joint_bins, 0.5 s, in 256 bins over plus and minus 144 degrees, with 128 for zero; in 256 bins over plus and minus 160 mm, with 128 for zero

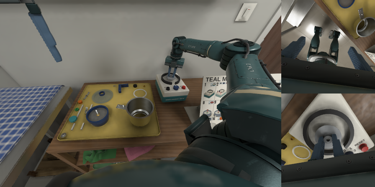R joints 102 67 -111 59 -80 83 -131, 479 -573 921, 1 1 -100, -85 -53 -1, 20. L joints 142 18 -100 89 139 -98 70, 351 33 1225, 0 0 -100, 0 -100 0, 110. Torso joints 366. Base. Head -35 42. Camera 98 -48 1300, 61 -43 -67, -57 -82 0

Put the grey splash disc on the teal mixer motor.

127 128 128 128 128 127 128 26 128 128 128 128 128 128 128 255 128 128 128 128 128 128
